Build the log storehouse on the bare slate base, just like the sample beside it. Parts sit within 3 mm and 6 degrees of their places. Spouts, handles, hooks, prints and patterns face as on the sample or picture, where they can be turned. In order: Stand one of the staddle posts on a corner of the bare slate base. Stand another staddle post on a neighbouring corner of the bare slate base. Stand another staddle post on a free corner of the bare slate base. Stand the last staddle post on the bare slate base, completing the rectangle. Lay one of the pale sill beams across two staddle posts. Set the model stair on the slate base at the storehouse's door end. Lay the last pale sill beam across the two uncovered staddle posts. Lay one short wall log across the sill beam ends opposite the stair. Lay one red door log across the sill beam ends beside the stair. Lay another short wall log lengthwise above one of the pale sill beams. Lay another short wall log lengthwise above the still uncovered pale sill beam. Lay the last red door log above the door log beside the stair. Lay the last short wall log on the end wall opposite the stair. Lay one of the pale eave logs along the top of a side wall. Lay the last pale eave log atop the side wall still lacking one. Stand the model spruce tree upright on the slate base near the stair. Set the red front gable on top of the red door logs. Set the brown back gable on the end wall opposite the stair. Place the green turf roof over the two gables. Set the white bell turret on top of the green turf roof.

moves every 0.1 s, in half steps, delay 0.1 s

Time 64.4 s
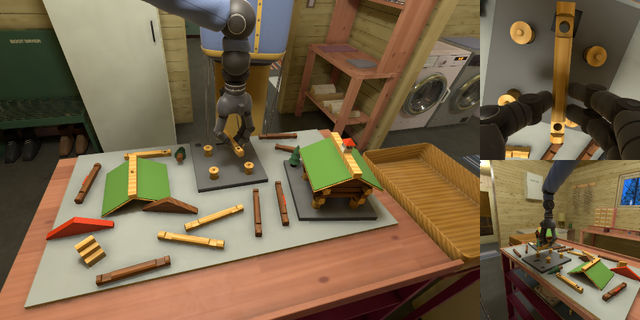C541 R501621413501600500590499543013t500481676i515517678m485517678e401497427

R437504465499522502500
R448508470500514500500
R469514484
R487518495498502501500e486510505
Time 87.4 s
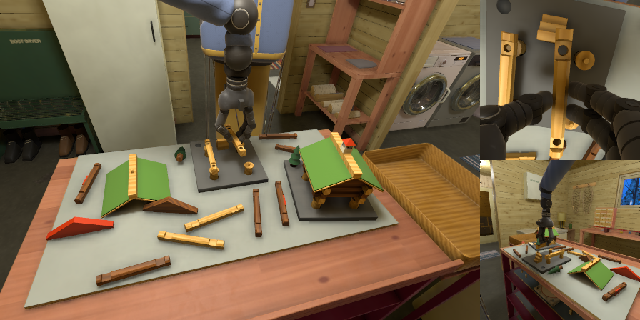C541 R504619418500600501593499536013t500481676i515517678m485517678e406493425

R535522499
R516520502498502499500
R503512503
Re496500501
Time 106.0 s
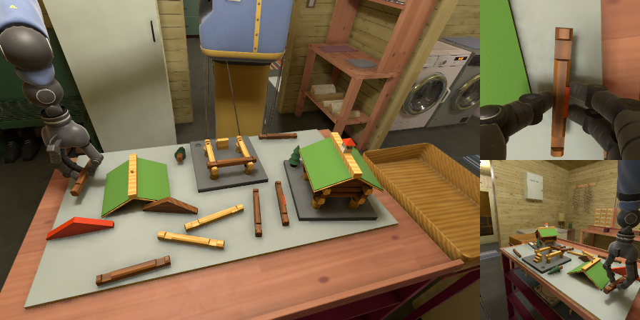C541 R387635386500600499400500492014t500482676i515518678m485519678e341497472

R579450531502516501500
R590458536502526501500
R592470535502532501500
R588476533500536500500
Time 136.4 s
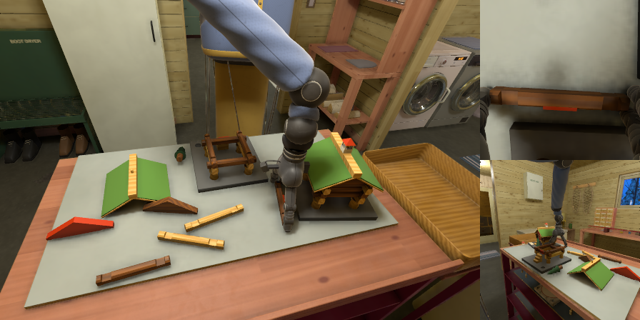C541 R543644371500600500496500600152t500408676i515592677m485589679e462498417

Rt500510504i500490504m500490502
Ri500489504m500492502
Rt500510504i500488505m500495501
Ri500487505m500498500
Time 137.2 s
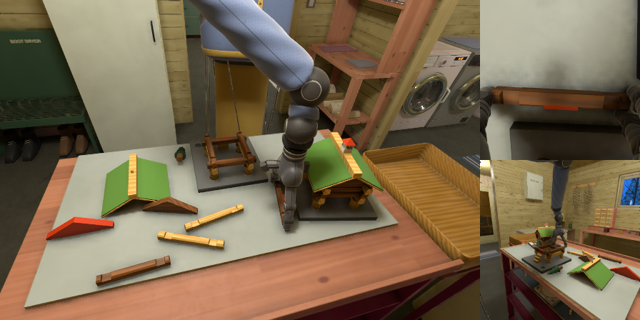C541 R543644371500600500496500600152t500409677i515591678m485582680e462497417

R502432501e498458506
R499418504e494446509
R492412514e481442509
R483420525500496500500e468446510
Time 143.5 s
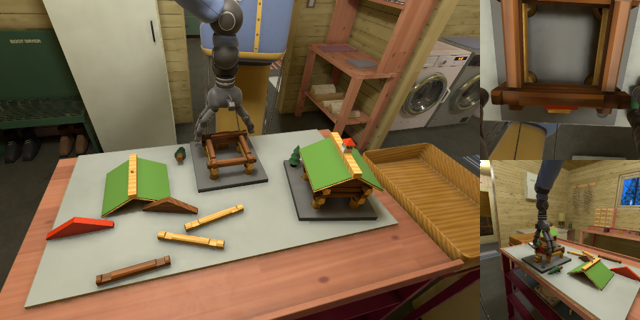C541 R495623428500600500403500475152t500402673i515597675m485596675e408473430

R501496502
R501482502
R502468501
R497462489
R490464475t500506503i500495503m500495503
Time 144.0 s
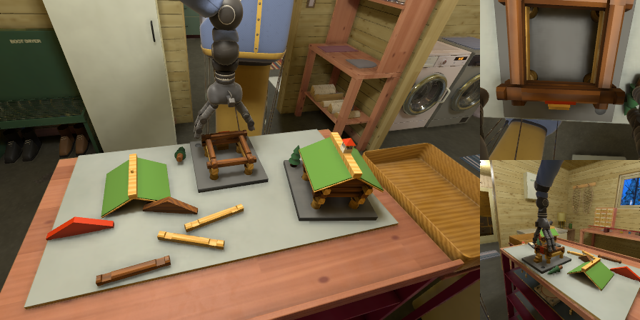C541 R495619428500600500403500475152t500402673i515597675m485596675e407471431

R480474451500506500500t500513503i500487503m500487503
R471488430500512500500i500486503m500487503e474494514
R464496418499522502500i500490501m500489501e475504510
R463498414499530502500t500499500i500488500m500488500e476512506
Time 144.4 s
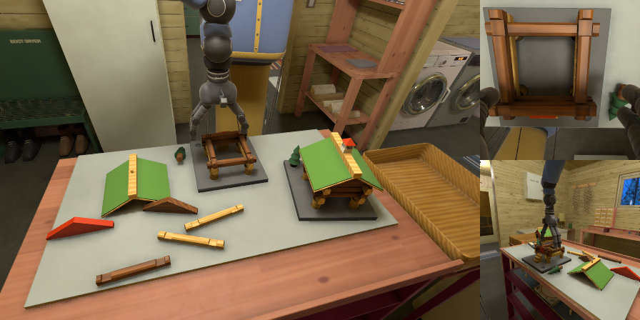C541 R490614416500600500402500481146t500415677i515583678m485583678e402467434

R463500414498534501500t500499500i500489500m500489500e476518504
R464500418498536501500t500508500i500489500m500489500e481518501
R466502423498536501500t500511500i500489500m500489500e486520498
R467502419498536499500t500511500i500489500m500489500e490522497
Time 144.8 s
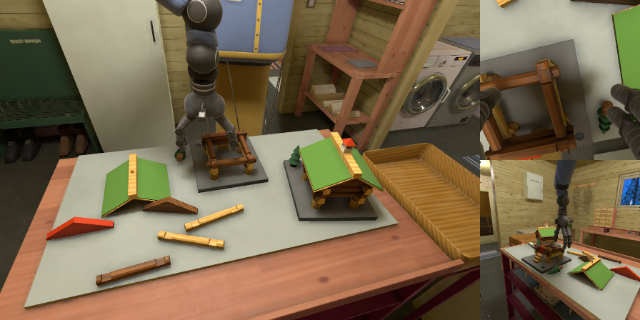C541 R481615397500600500400500507128t500419677i515570678m485570678e398470435

R465504421498536499500t500509500i500489500m500489500
R464504418498536501500t500509500i500489500m500489500
R465504419499536502500t500509500i500488500m500489500e492544490
R465506419499536502500t500510500i500488500m500489500e488556489
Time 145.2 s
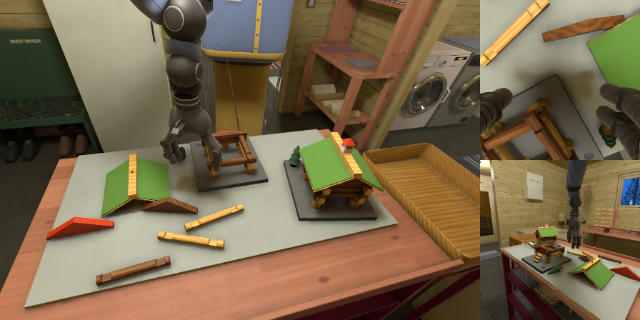C541 R474616379500600500405500533102t500431677i515556678m485556678e396474434

R464506418498536501500t500510500i500488500m500488500e495552488
R463506420498536501500t500510500i500488500m500488500e507536487
R467508421498534501500t500510500i500488500m500488500
R467508421498534501500t500510500i500488500m500488500
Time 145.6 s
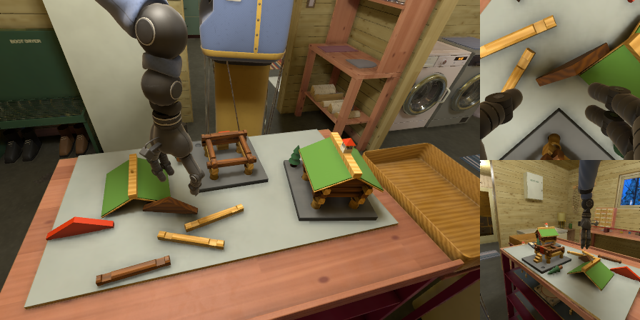C541 R466618362500600501418500557075t500444677i515541678m485542678e395483432

R465508419498536501500t500511500i500488500m500487500
R465510421498536501500t500512500i500494500m500494500
R465510421498536499500t500512500i500494500m500494500
R465512421498536499500t500513500i500496500m500496500
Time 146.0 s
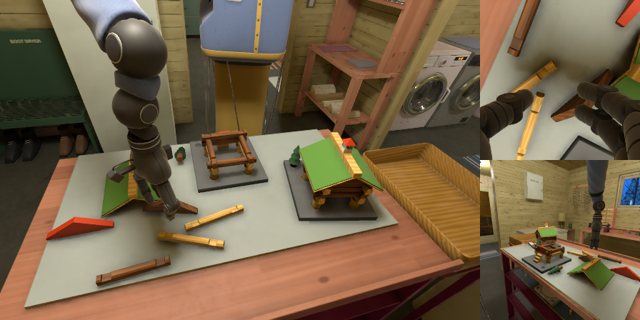C541 R458620344500600501435499576049t500458677i515530678m485530678e400490428

R467514421498534501500t500513500
R467518421498534501500t500503499i500496499m500496499
R468520423498530501500t500504498i500495498m500495498
R469522430498524501500t500503500i500499500m500500499
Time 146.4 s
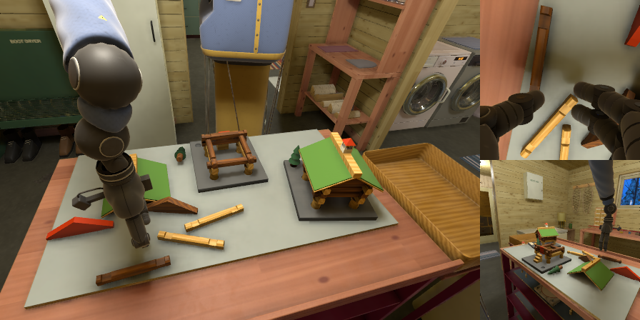C541 R451624329501600501454500589034t500470677i515526678m485526678e409499424

R475526444498514501500i500502501m500502501
R483528461498508501500
R492528481t500501500
R499522496
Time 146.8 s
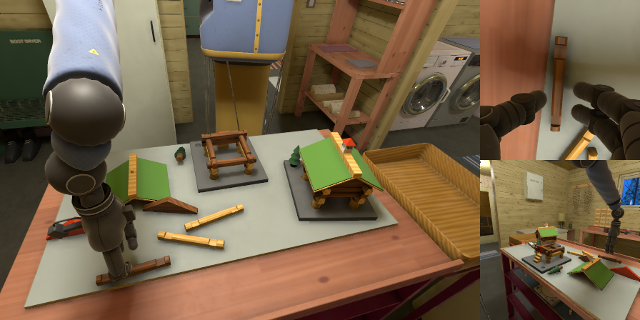C541 R445630315501600501466500594031t500472677i515525678m485526678e422509419

R503512505
R503502505
hold
hold
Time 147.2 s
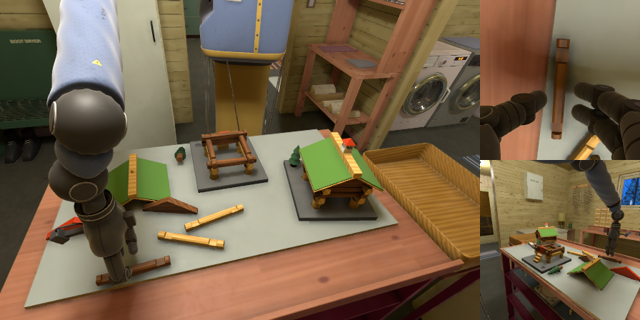C541 R445633315501600500466500594031t500473677i515525678m485526678e423512419

hold
hold
R501494504
hold
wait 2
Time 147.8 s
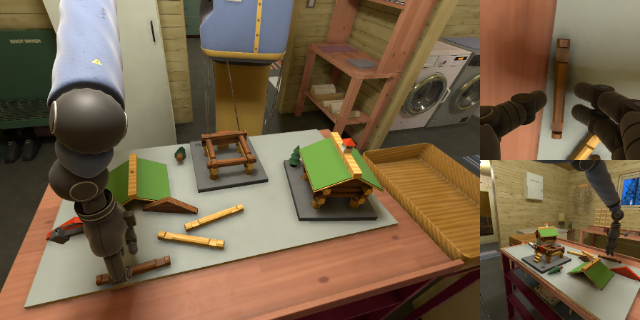C541 R445633315501600500466500594031t500473677i515525678m485526678e423511419

R503510505499500502500
R503522505
R503532505
R503534505t500504500i500495500m500495500
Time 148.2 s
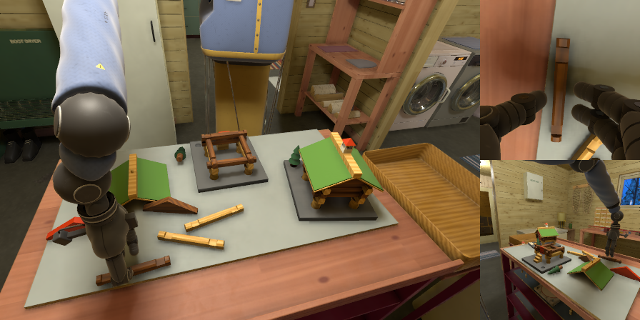C541 R445636315500600500466500594031t500473677i515525678m485526678e424513419

R503532505t500505500m500494500
R501520504t500505500i500494500m500494500
R501510504t500505500i500494500m500494500
R501506504t500505500i500494500m500494500
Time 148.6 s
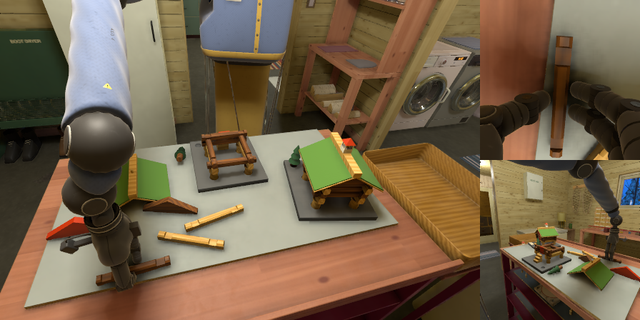C541 R445642315500600500466500594022t500477677i515522678m485521679e425518419

Rt500505500i500494500m500494500
Rt500502499i500498499m500498499
Rt500505498i500496498m500495498
Rt500509496i500493497m500493497
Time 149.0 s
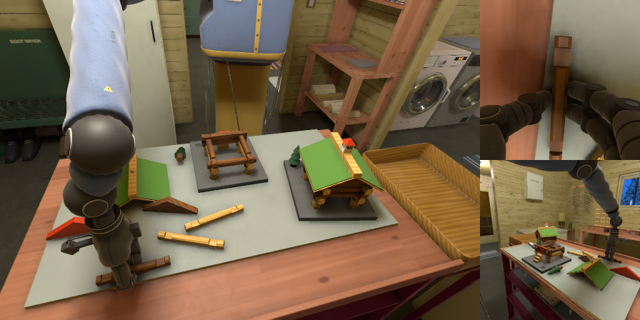C541 R445643315500600500466500594015t500480677i515517679m485517679e425518419

Rt500510496i500492497m500492497
R503498505t500510496m500492497
Ri500492497
hold
R501490504
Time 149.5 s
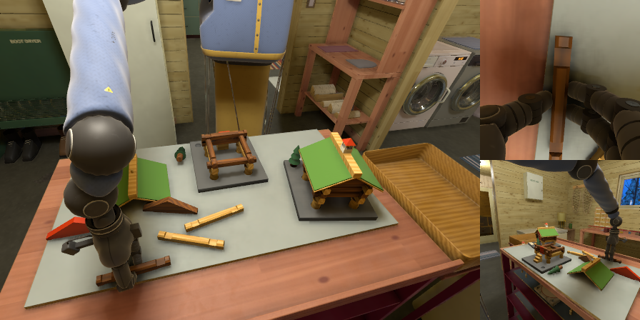C541 R445644315500600500466500594013t500481676i515517678m485517678e425519419

R503476505
R507456512
R516440525
R528434544e463444509
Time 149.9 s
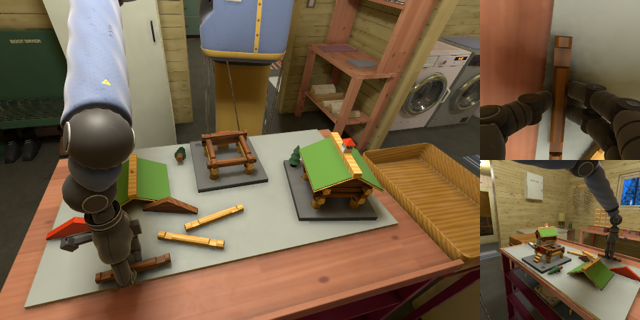C541 R446640316500600500466500594013t500481676i515517678m485517678e423515419

R543436565
R554444578502502501500
R558452586
R560460586502504501500
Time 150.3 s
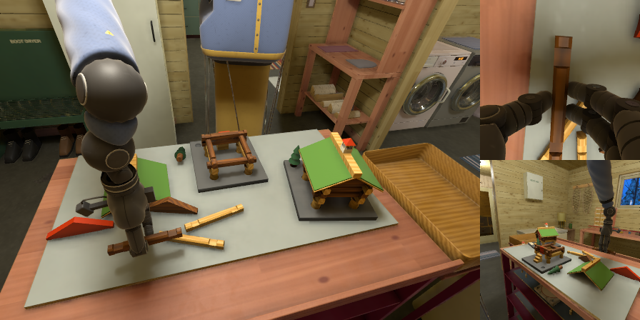C541 R452628325500600499466501594013t500481676i515517678m485517678e411501423

R560464588
R563468591502502499500
R563472591504504499500
R565474591
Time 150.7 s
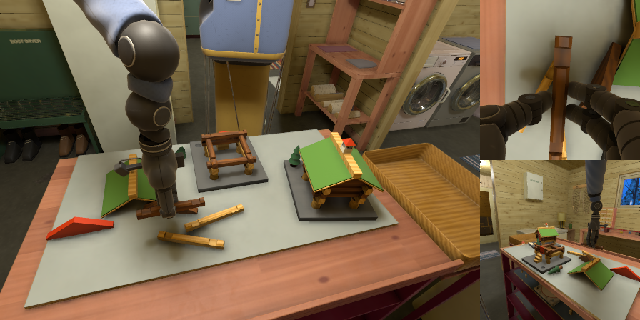C541 R466620346499600499469501595013t500481676i515517678m485517678e402495427

R565476591e495486505
R563480591502504499500
R564482593
R564484593502504501500e507494498
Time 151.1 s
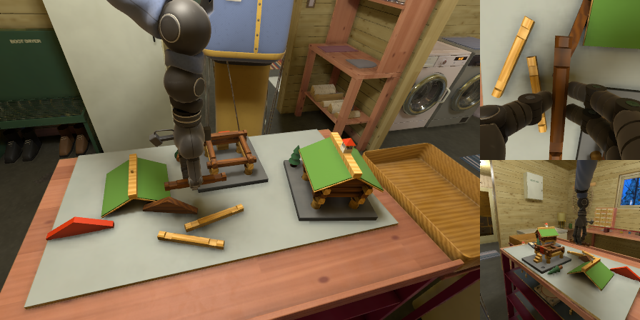C541 R477615363499600500470500595013t500481676i515517678m485517678e399491429

R564486593e524468496
R564490589504502499500e528466495
R559492584504502499500
R551496573
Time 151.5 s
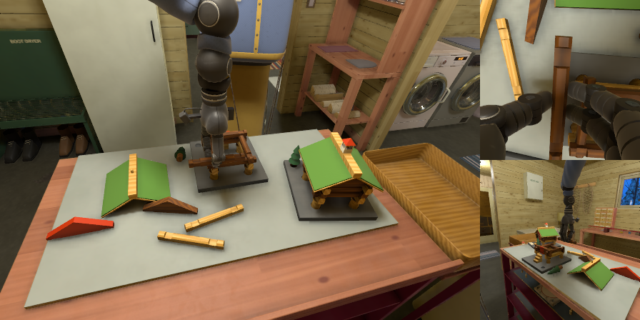C541 R490613382499600500473500596013t500481676i515517678m485517678e402486428

R542502561502502501500
R528510543
R517516523
R508516508
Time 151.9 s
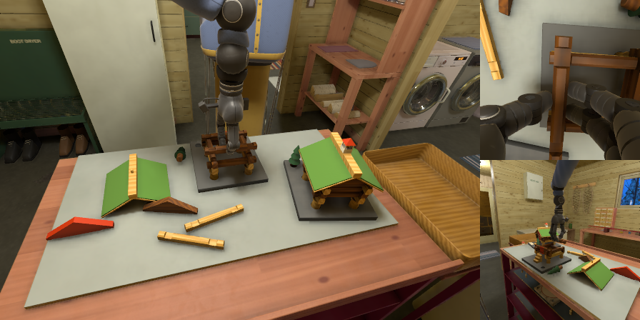C541 R500613397499600501474499597013t500481676i515517678m485517678e406486427

hold
R501500502
hold
hold
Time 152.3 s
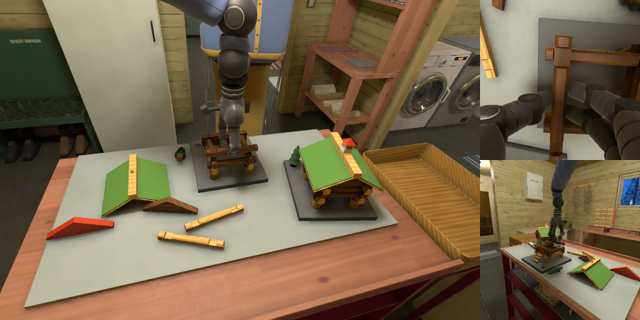C541 R501616398499600502474498597013t500481676i515517678m485517678e406488426

R501504502501500498500
R501512502
R501518502
R501516502
R503516503
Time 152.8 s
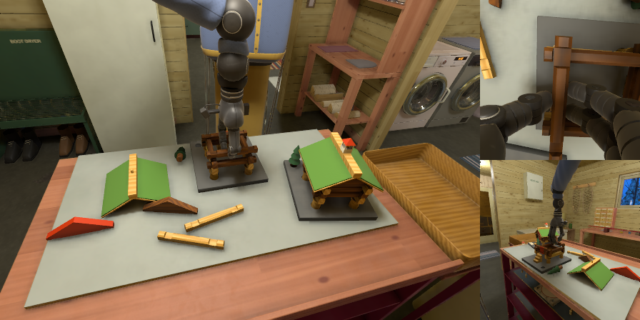C541 R501618398500600502474498597013t500481676i515517678m485517678e406490426

R503514503e501506498
R503512503
R501506502
R501502502
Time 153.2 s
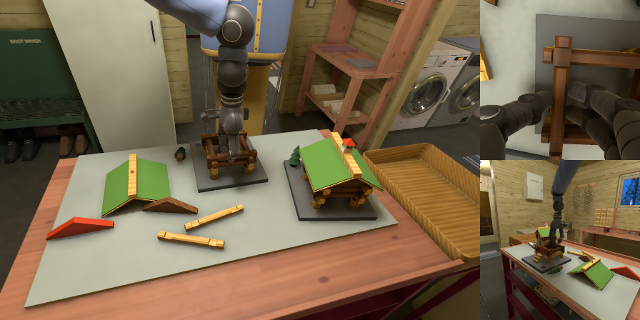C541 R501622398500600502474498597013t500481676i515517678m485517678e406491426

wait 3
Rt500507498i500494498m500494498
Rt500502499i500498499m500498499
Rt500499500i500501500m500501500
Rt500498500i500502500m500502500
Rt500497500i500503500m500503500
Rt500496500i500504500m500504500
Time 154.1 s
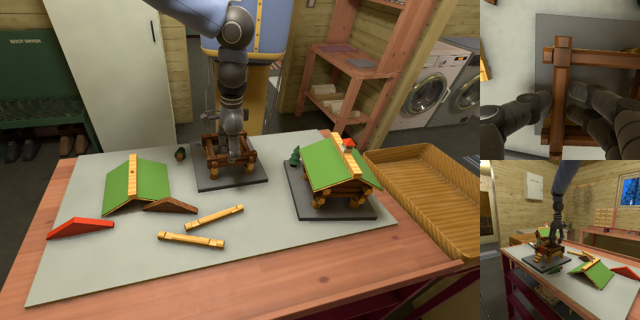C541 R501622398500600502474498597017t500479677i515518678m485518678e406492425

Ri500505500m500505500
hold
Ri500502500
hold
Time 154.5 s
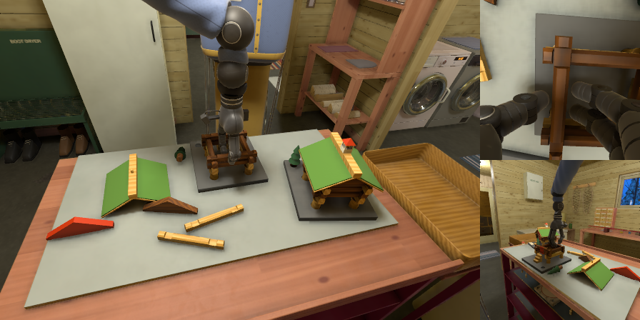C541 R501623398500600502474498597025t500475677i515523678m485523678e406492425

R501496502
R501480502
R502462501
R501448496
R498448485t500498500i500502500m500502500
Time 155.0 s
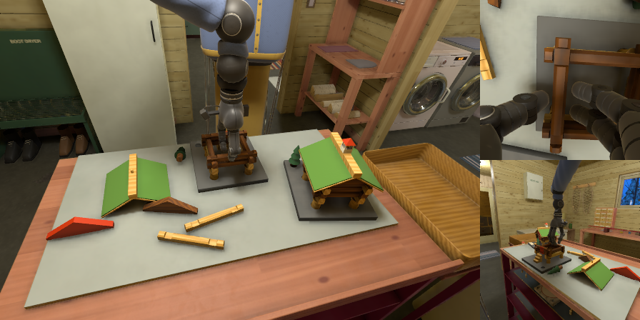C541 R501618398500600502474498597026t500475677i515523678m485524678e406490426

R492466459500496500500
R485494432500494500500
R480512410498490501500e517508492
R476522401498486501500e523510490
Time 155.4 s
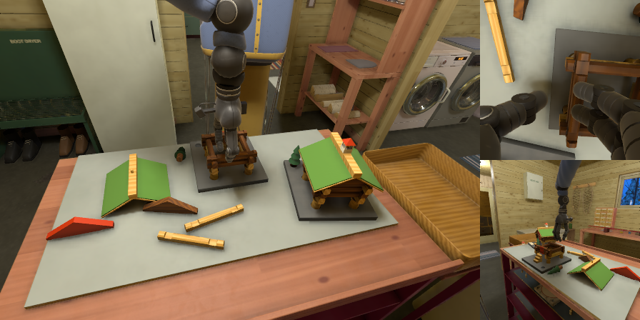C541 R498613387500600502471498596030t500473677i515525678m485525679e405486427

R478528401498484499500e528518487
R477536405498486499500e526526486
R478542411496486501500
R481546423496486501500
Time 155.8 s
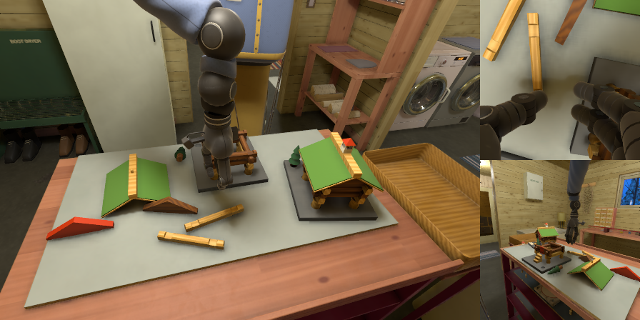C541 R494619368500600502462498593030t500473677i515525678m485526679e411489424

R488548443496490499500
R493548465496494499500
R498540485
R501528498498498501500
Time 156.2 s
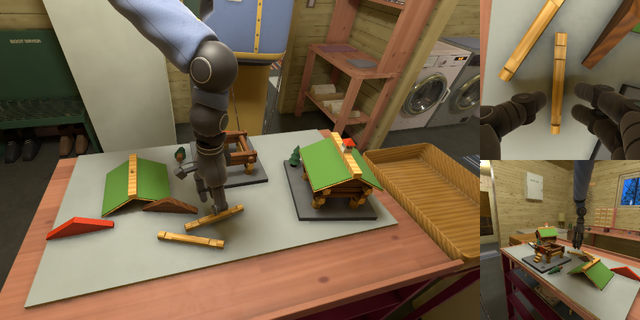C541 R490629355500600501455499589030t500473677i515525678m485526679e417496422

R501514502
hold
hold
hold
R501510502
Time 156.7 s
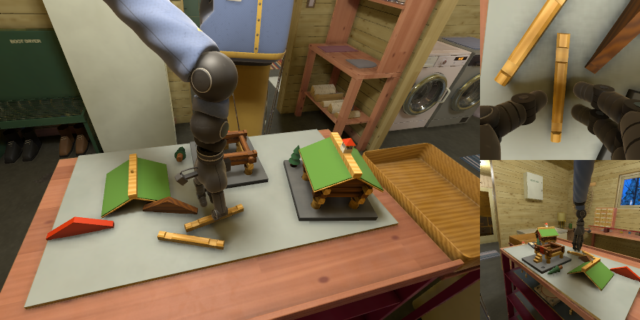C541 R490633354500600500454500589030t500473677i515525678m485526679e417499421

R503524503
R503534503
R504534501t500504500i500495500m500495500
R501530502t500505500m500494500
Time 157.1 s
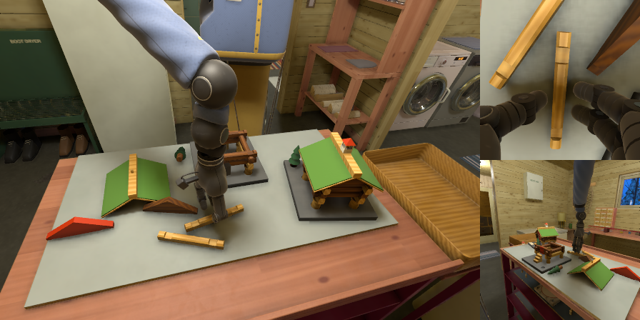C541 R490637354500600500454500589030t500473677i515525678m485526679e418502421

R501522502t500505500i500494500m500494500
R501512502t500505500i500494500m500494500
R501506502t500505500i500494500m500494500
Rt500505500i500494500m500494500
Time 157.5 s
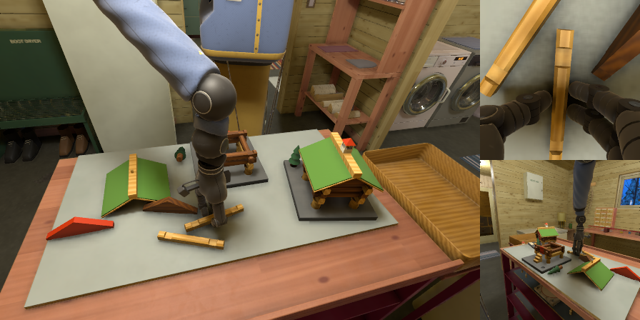C541 R490643354500600500454500589019t500478677i515520678m485520679e419506420

Rt500502499i500498499m500497499
Rt500506497i500496497m500495497
Rt500510496i500493497m500493497
Rt500510496i500493497m500493497
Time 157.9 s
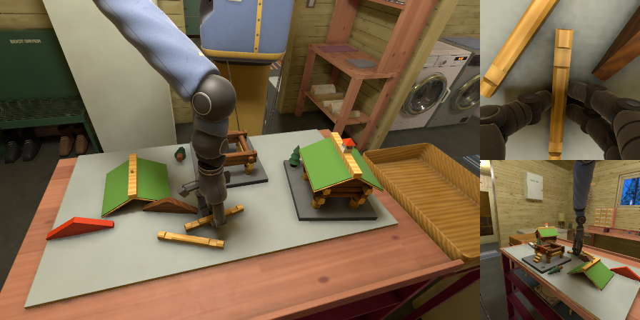C541 R490644354500600500454500589014t500480677i515517678m485517678e419506420

Rm500492497
R503494503
R503478503e500490500
R501456502e499472502
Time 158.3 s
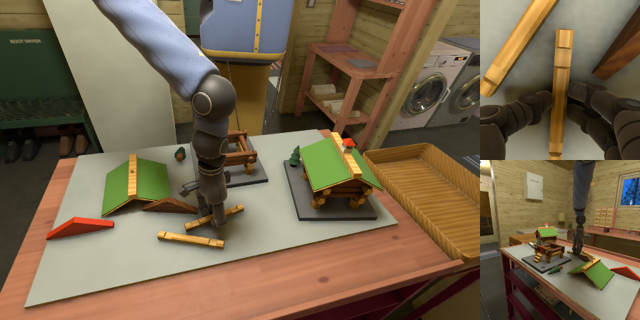C541 R490644354500600500454500589013t500481676i515517678m485516678e419506420

R501430502
R503416505
R501406513
R498412524500496500500
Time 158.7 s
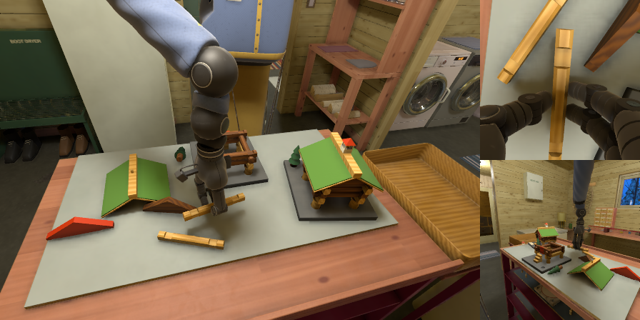C541 R490629355500600499454500589013t500481676i515517678m485516678e417497421

R497430536500484500500
R499446543502472501500
R499464545502466501500
R499472543502462501500e487470511
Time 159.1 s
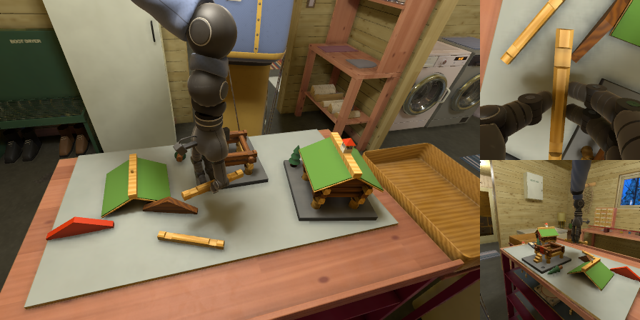C541 R489615362500600499442501582013t500481676i515517678m485516678e411486425

R499476543502462501500e489470512
R499478545502462501500e489470512
R498482547502462501500
R496484548502462501500
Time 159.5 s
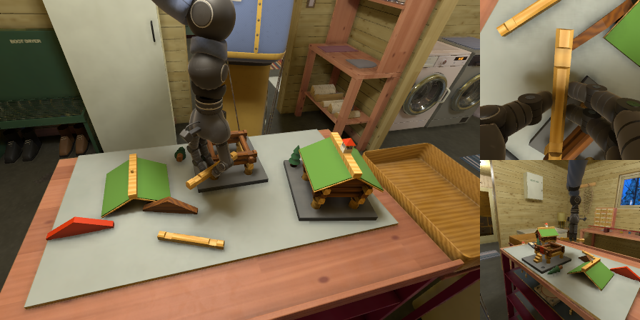C541 R488611371500600500422500562013t500481676i515517678m485516678e408479428

R498486549500462500500
R498486549500462500500
R498488549502462501500
R498490549502462501500
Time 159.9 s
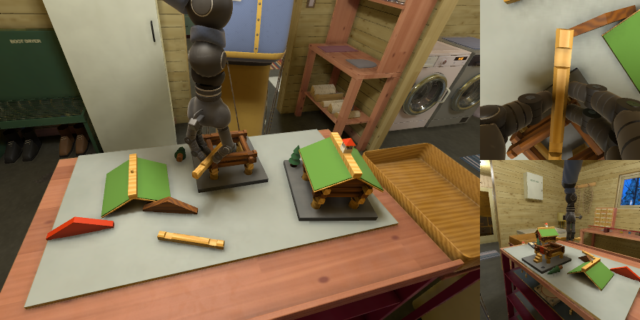C541 R487609381500600499407500538013t500481676i515517678m485516678e404474431

R499494549502462501500
R498494549500462500500
R498494549500464500500e489484512
R498496549502462501500e491484510
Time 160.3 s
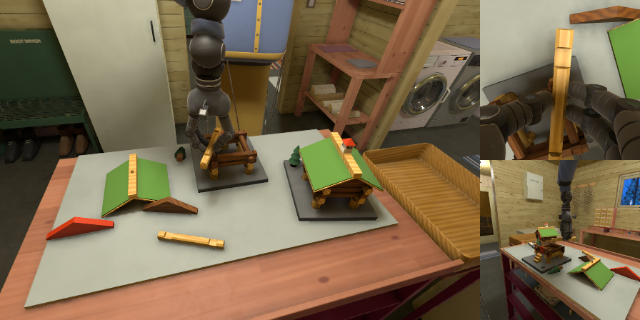C541 R486608391499600499401500511013t500481676i515517678m485516678e400470433

R499500549502462501500e490490508
R498502549502464501500e488494507
R497506551500468500500e488498507
R498512549500474500500e489506503
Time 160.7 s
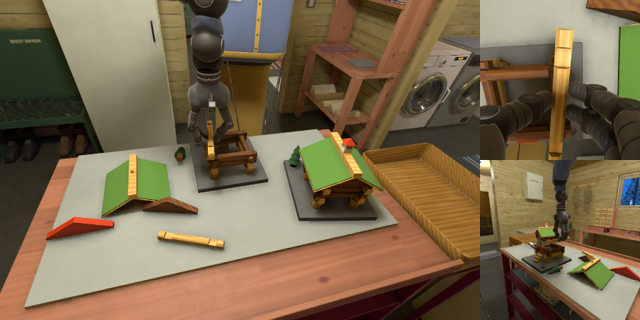C541 R485608401499600500401499483013t500481676i515517678m485516678e399467435

R499518535502484501500e492512498
R502520517e495516495
R503514505e497514495
R501504502500500500500e496506499
